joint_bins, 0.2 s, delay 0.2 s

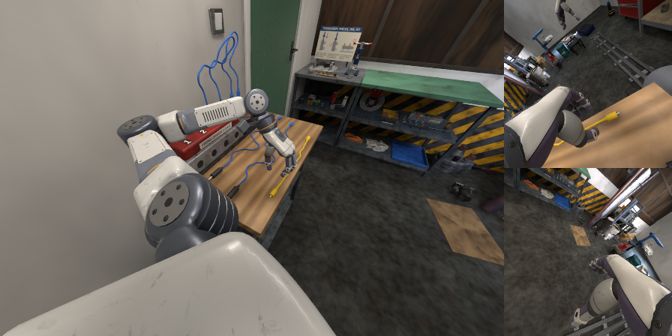R joints 77 35 -62 109 51 -97 62, 574 -116 138, 0 0 -100, 100 0 0, 96, tips 15 -12 123, 21 106 124, 4 106 125, -13 107 122, -28 104 102. L joints 114 108 -105 120 115 -76 -41, 340 403 90, -7 -2 -100, -57 82 2, 36, tips 15 -21 124, 21 -72 126, 4 -72 125, -13 -73 121, -28 -75 109. Torso joints 566. Base. Head 64 43. Camera 86 74 482, 32 65 -69, 90 -44 0

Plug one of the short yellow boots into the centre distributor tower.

128 128 128 128 128 128 128 255 128 128 128 128 128 128 128 128 128 128 128 128 128 128 128 127 129 124 128 135 128 120 95 128 128 128 128 128 128 128 128 128 128 128 128 128 128 128 128 128 128 128 128 128
